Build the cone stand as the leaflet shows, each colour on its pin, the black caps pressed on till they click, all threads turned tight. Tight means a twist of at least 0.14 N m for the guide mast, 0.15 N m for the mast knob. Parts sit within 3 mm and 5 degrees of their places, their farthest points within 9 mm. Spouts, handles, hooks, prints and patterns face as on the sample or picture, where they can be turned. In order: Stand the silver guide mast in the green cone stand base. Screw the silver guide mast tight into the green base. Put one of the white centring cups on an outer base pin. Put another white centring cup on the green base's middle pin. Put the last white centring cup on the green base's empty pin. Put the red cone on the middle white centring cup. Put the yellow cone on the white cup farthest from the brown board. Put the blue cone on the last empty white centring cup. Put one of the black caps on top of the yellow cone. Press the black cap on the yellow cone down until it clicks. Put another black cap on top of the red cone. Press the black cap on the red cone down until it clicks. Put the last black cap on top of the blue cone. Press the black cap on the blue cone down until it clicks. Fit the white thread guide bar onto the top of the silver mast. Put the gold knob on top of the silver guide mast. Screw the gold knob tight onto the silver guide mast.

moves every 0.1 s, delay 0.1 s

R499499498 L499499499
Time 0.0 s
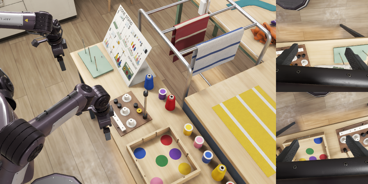C554 R459760395500600500468500595110e422659327 L400757486500600500468500595110e327676467

R495495497
R489488495
R479479492 L499499498
R470469489
R464463486e483489472
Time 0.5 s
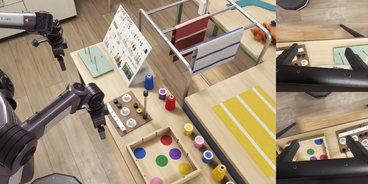C554 R451751392500600500468500595110e416655321 L400757486500600500468500595110e327676467

R462460485e489493469
R461459486e489496470
R461460486e485496474
R463461486e489498477
R465464487e498501483
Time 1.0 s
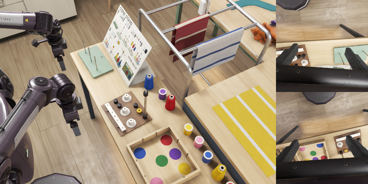C554 R430729385501600500468500595110e408652303 L400757486500600500468500595110e328676468

R472471490e502502490
R481480493e502501497
R490489496e501500500
R496496498
hold
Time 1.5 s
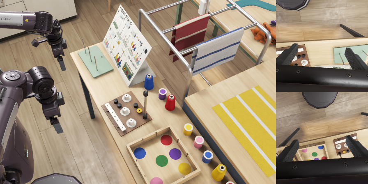C554 R421720382500600500468500595110e409652300 L400757486500600500468500595110e328676468

R499500498
hold
hold
hold
R499499497
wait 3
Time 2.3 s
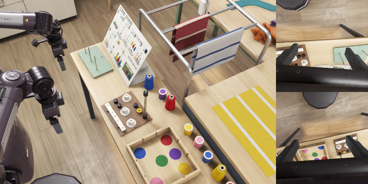C554 R421719381500600500468500595110e408652300 L400757486500600500468500595110e328676468

R499498498 L499497498
R499493499e502493502 L499492499e501493501
R499486499e502486502 L499486499e501486501
R499480498e501481501 L499480498e501481501
R499476498e498479501 L499476498e501478499
R499474498e497478502 L499474498e502477499
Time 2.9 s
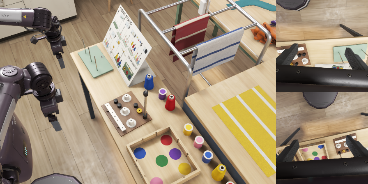C554 R421712381500600500468500595110e408645300 L400750486500600500468500595110e327668467

R499476498e497479502 L499475498e502478500
R499479498e499479502 L500477499e502479500
R499480499e500480502 L500479499e502480501
R500482499e502480501 L499481499e501481501
R500480498e501480501 L499480498e501480501
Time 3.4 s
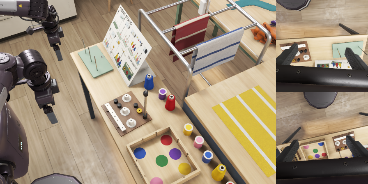C554 R421700382500600500468500595110e407633300 L400737486500600500468500595110e328656467

R499479498e500480501 L499479498e501480500
R498480498e500480501 L499480498e501480501
R499481498e501480501 L499480498e501480501
R499480498e502480502 L499480498e502480501
R499480498e501480502 L499480499e502480501
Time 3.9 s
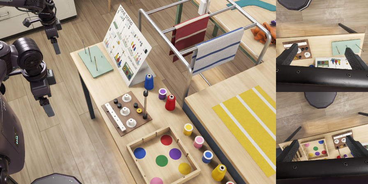C554 R421689381500600500468500595110e407622300 L400727486500600500468500595110e328645467

R499482499e502480501 L499482499e502481502
R499488498e505483501 L499487498e501484503
R499495498 L499494498
hold
hold
